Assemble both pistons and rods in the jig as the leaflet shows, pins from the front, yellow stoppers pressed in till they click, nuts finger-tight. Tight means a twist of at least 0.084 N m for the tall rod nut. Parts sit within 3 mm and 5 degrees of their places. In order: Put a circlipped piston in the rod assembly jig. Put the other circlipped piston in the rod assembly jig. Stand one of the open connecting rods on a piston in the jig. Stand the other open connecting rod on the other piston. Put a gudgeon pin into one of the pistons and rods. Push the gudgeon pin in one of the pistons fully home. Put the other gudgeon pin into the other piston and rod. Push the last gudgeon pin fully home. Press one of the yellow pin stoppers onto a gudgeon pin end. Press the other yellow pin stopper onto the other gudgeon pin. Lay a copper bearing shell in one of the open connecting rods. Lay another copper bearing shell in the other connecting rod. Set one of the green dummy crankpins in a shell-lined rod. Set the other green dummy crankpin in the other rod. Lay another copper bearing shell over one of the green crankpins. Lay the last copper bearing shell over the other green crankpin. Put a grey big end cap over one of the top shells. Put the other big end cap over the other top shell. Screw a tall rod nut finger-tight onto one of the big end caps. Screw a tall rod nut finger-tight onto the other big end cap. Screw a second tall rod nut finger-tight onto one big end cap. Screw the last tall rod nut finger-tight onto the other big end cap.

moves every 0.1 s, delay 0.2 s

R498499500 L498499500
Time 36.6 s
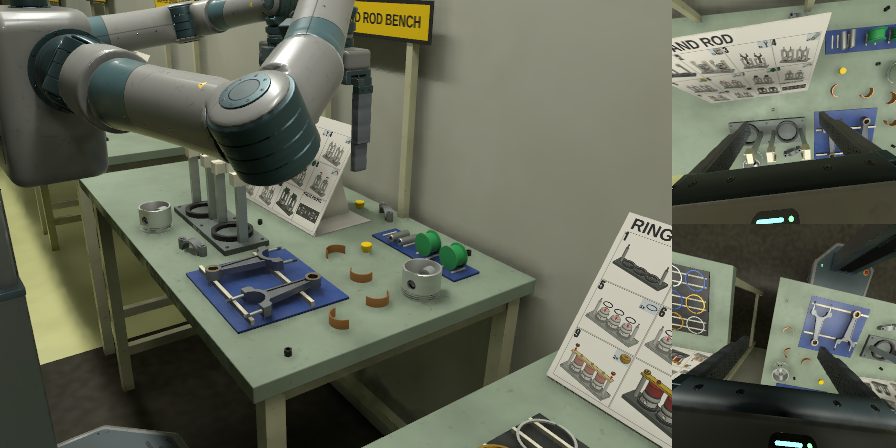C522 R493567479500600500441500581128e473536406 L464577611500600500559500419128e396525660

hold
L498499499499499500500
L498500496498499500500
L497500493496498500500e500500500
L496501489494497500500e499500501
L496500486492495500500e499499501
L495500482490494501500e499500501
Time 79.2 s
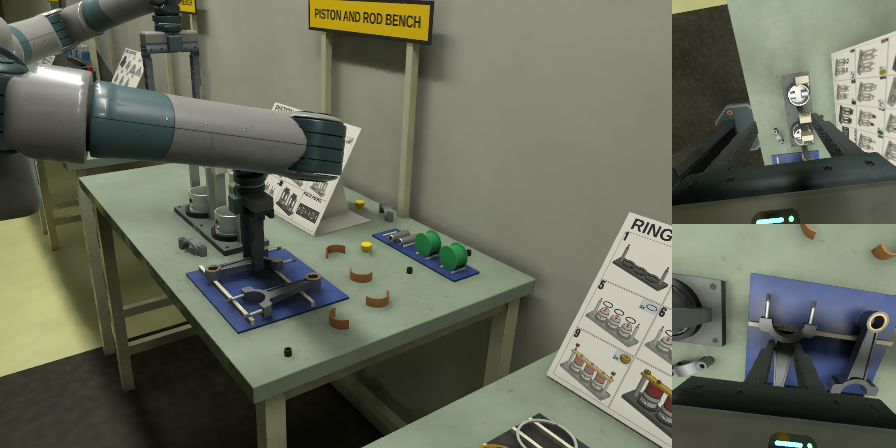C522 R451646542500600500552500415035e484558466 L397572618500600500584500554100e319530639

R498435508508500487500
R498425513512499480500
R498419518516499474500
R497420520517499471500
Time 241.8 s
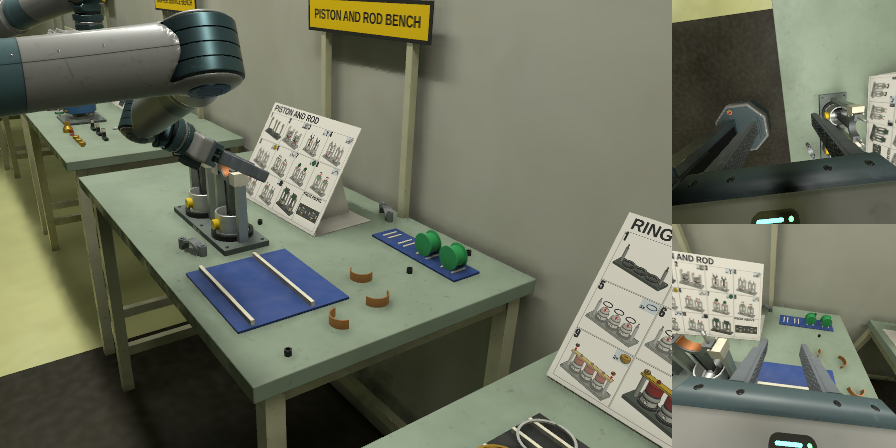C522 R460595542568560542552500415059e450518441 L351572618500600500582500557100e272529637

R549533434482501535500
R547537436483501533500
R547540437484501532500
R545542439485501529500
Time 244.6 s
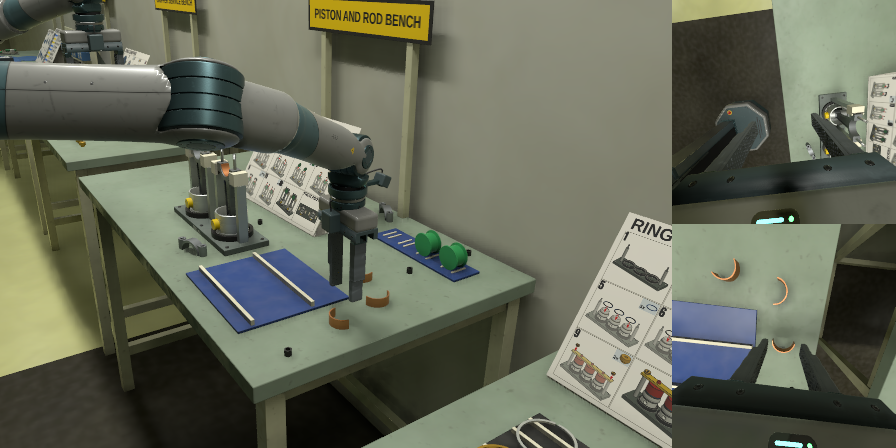C522 R501636492500600500550500413066e451536430 L351572618500600500582500557100e272529637

R500528500e499518513
R499523500
R499514499
hold
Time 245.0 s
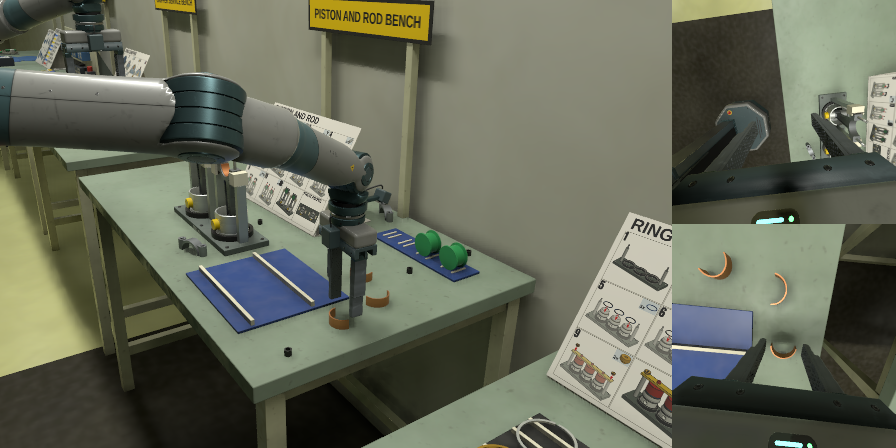C522 R501644492499600500548500412066e451540432 L351572618500600500582500557100e272529637

hold
hold
hold
R499499499500500500460
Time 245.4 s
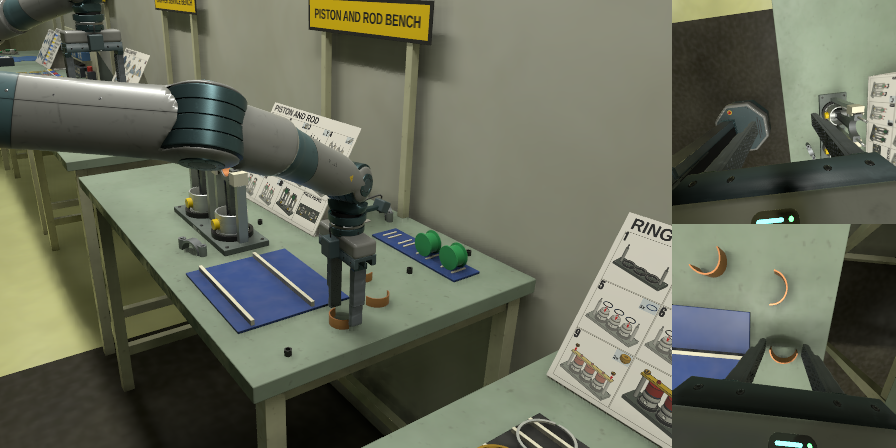C522 R501648492500600500548500412066e451542433 L351572618500600500582500557100e272529637

R499499499500500500460
R499499499500500500460
R499499499500500500490
R499499499500500500490
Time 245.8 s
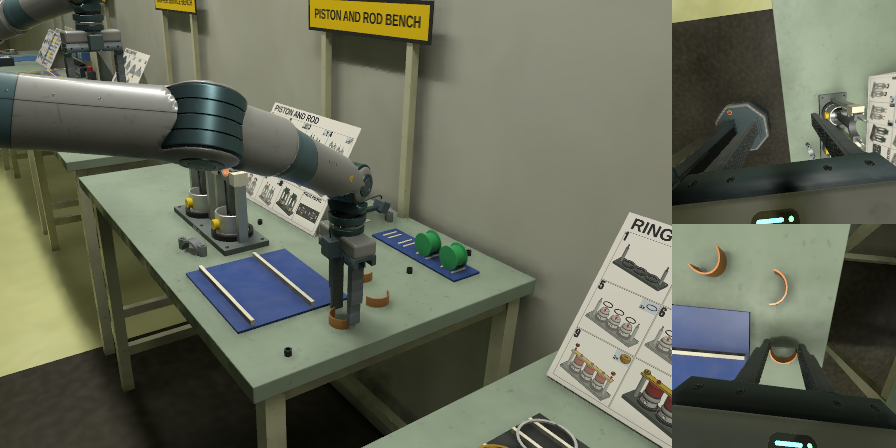C522 R501648492500600500548500412051e451542433 L351572618500600500582500557100e272529637

R499499499500500500490
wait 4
R499489499
R499480499
R500470499
R499466499
R500467499
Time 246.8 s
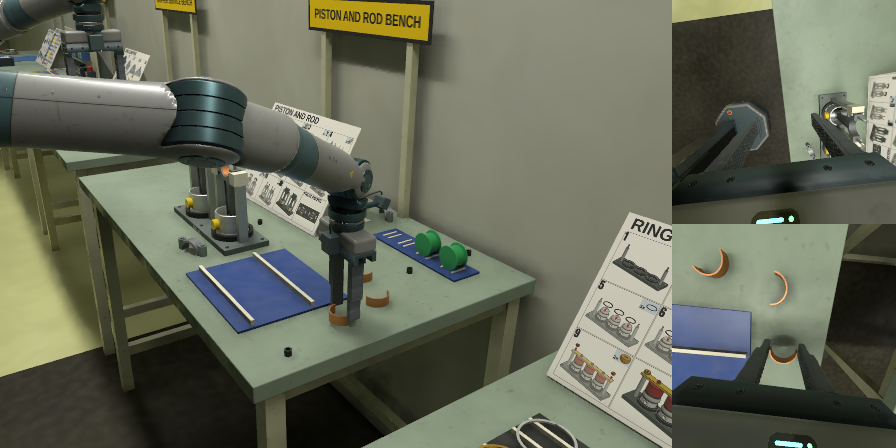C522 R501644492500600500548500412051e451540432 L351572618500600500582500557100e272529637

R499472499
R499481499e501490501
hold
hold
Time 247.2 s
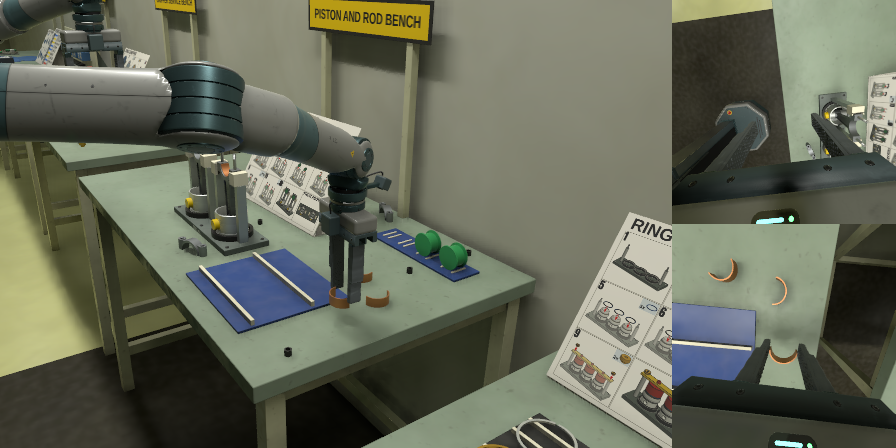C522 R501635492500600500548500412051e451535430 L351572618500600500582500557100e272529637

hold
hold
B500501500
B500510500
B500525500
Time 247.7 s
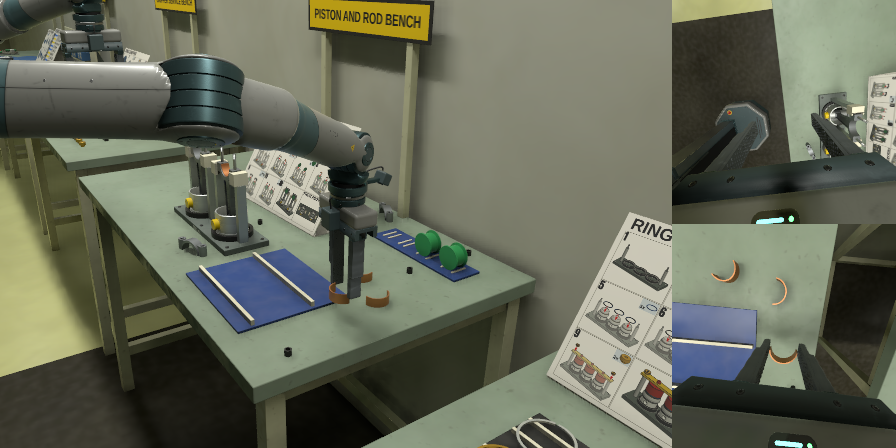C522 R501634492500600500548500412051e451534430 L351572618500600500582500557100e271529637

B500540500
B500548500
R496496505499500499500 B499547500
B499538500
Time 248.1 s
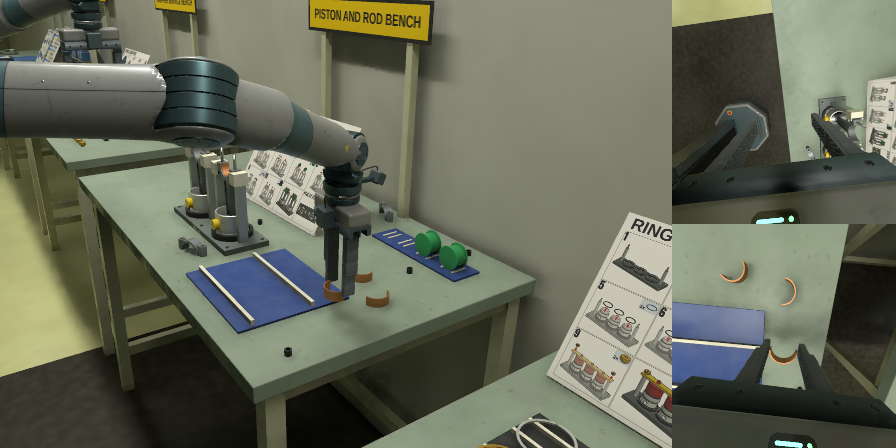C522 R497635498499600501548501412051e447534437 L347571624500600500583500556100e267529645

B500521500
hold
hold
hold
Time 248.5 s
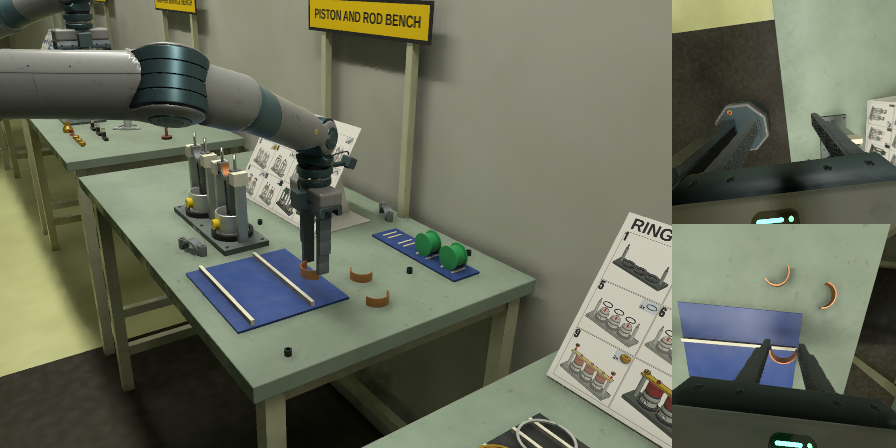C522 R486633514501600499548499412051e438534450 L336573640501600499582500557100e259529658

hold
hold
hold
hold
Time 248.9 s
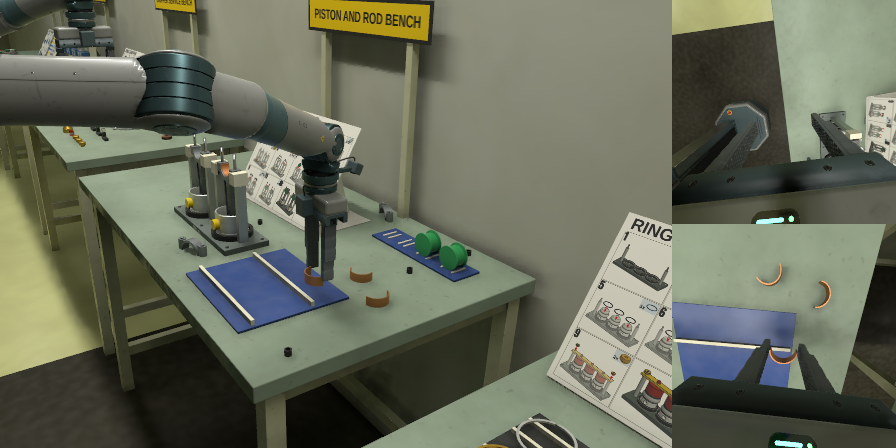C522 R488634512500600500548500412051e438534450 L338572637500600500583500556100e258529658

hold
hold
hold
hold
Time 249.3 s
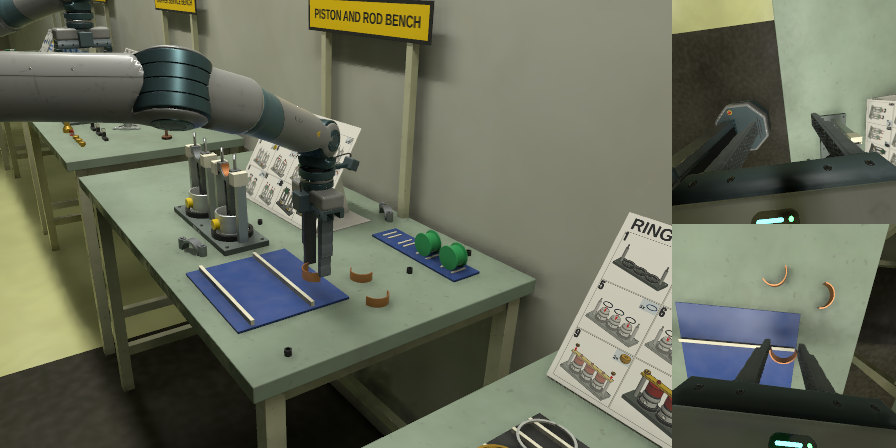C522 R487634513500600500548500412051e438534450 L337572639500600500582500557100e258529658

hold
R491496504501500499500
R483493508502500497500
R472489515503500495500
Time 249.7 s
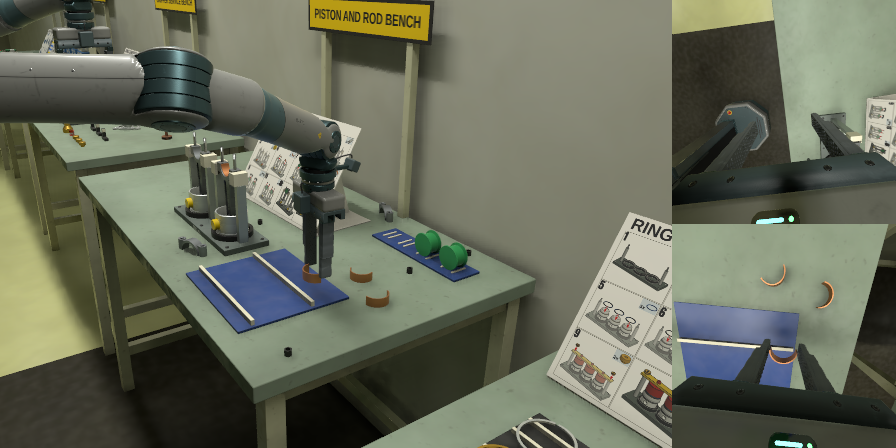C522 R487634512500600500548500412051e438534450 L338572638500600500582500557100e258529658

R462485520505500492500
R451481528507499489500e498475486
R443478533509499486500e497471487
R436475538511499483500
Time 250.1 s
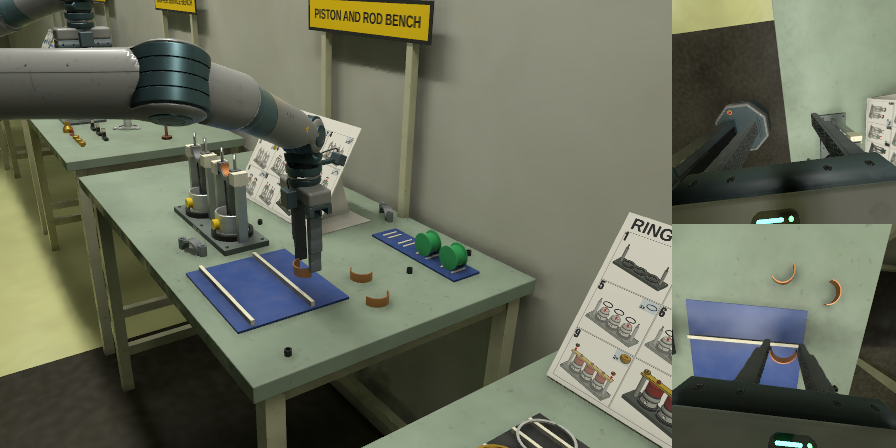C522 R481632516504600502548500412051e438530446 L338572638500600500582500557100e258529658

R432474540512499481500
R430472541514499479500
R430471542515498478500
R431470544516498476500
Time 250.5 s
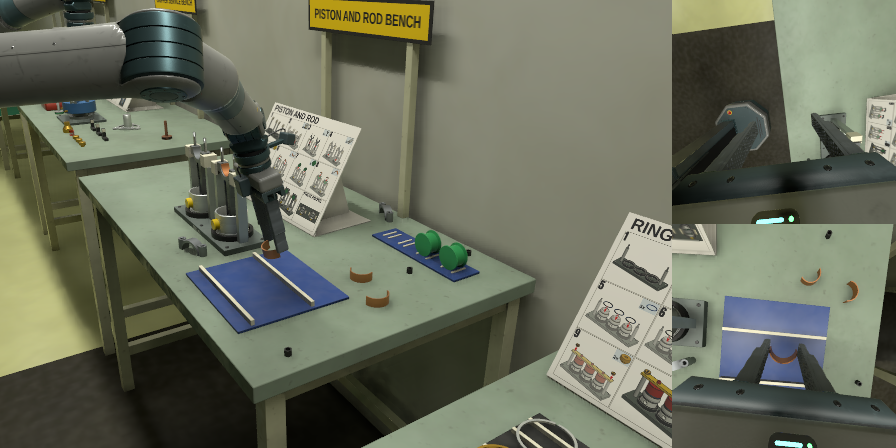C522 R463625526522597512549500413051e437521443 L337572638500600500582500557100e258529658

R433470547517498475500
R435470551518499473500
R438471555518499473500
R440472560518499472500
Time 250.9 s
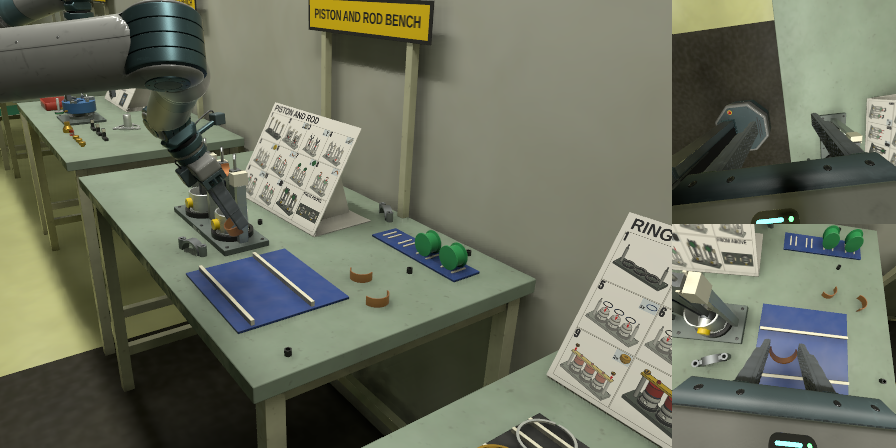C522 R440616541547584528551501414051e437521454 L337572638500600500582500557100e258529658

R443473564518499472500
R446474568518499472500
R450476570517500472500e458533611
R454478573516500473500
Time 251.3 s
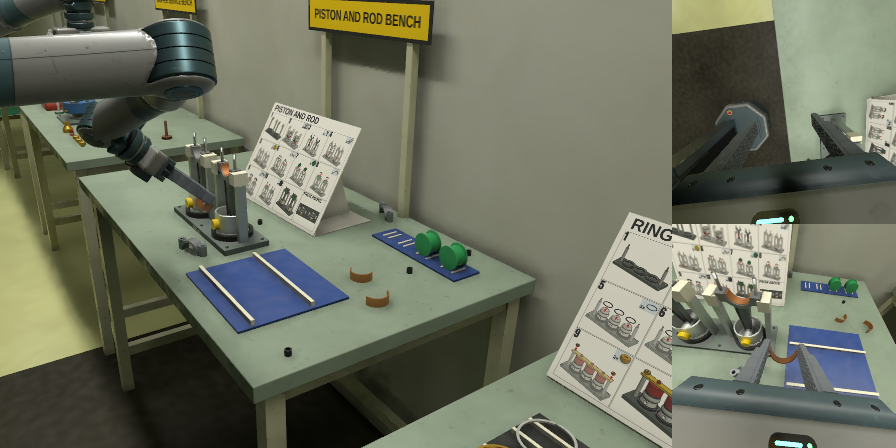C522 R424609556565564541553501415051e435528476 L338572638500600500582500557100e258529658

R457481574515500474500
R459482576514500476500
R460484576513499477500
R463485574512499480500
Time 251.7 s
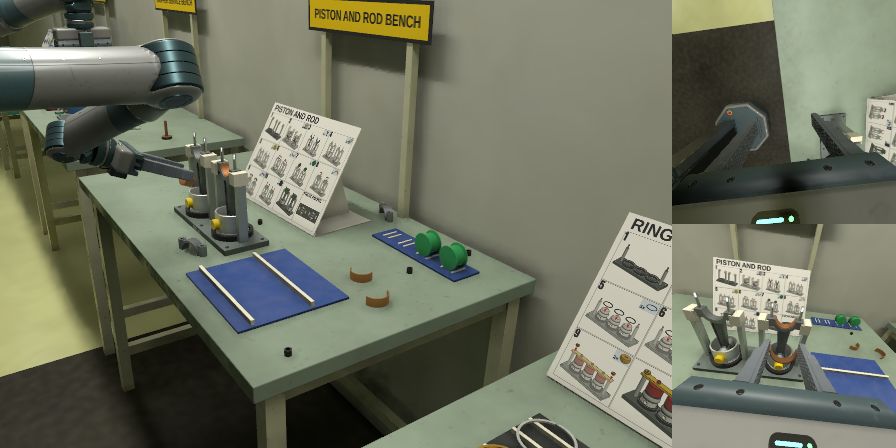C522 R408602581580532551553501415051e416540515 L337572639500600500582500557100e259529658

R468487572510499483500e445521552
R479490566508499487500e457528535
R491493560505499490500e470532520
R506498549503499494500e485533506
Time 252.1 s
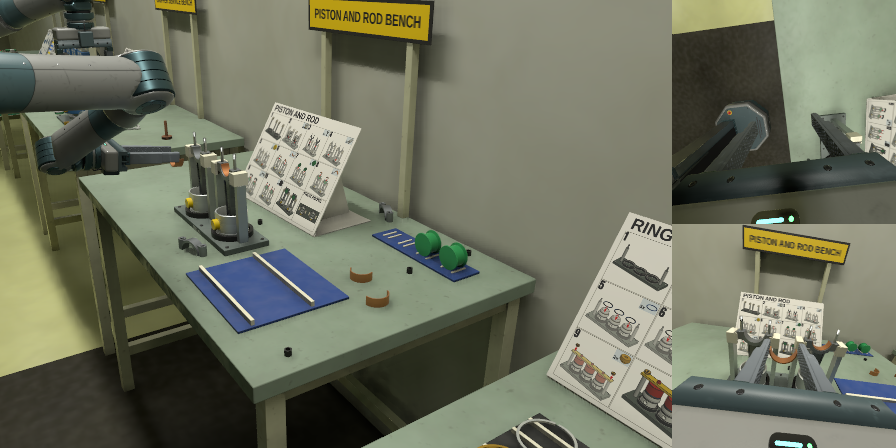C522 R397597604584508553553501415051e399546532 L337572639500600500582500557100e259529658

R516500538e495529498
R521502526e502523493
R521502517e504516493
R516502509e504511494
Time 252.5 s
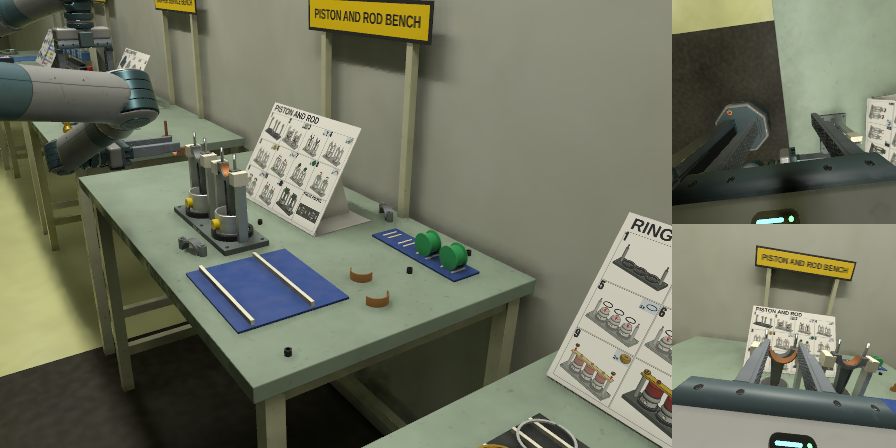C522 R396597619585501553553501415051e395554534 L337572639500600500583500557100e259529658

Re503507496
hold
hold
hold
